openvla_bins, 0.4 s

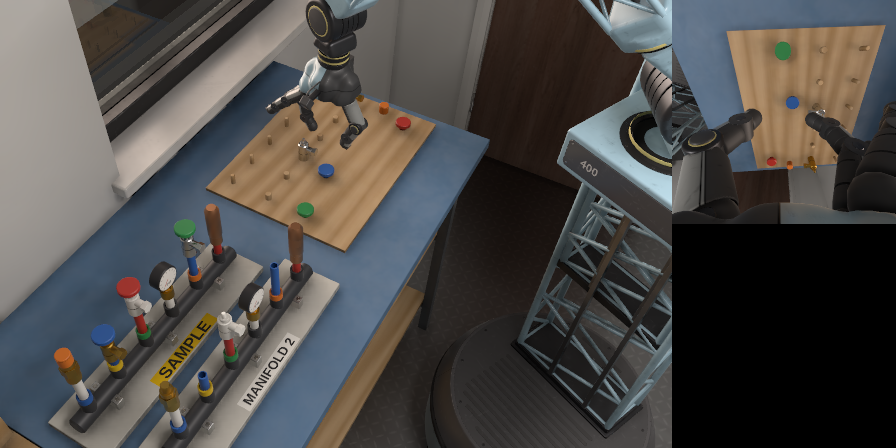R -15 -193 1441, -5 64 77, -82 -47 33, 59, tips 0 -43 176, 30 125 157, 0 40 178, -30 123 159. Base. Camera 1154, 2 -66 -75

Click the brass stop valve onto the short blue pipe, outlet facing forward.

143 82 186 127 124 125 101 128 128 128 128 128 128 128 128 128 128 128 128 128 128 128
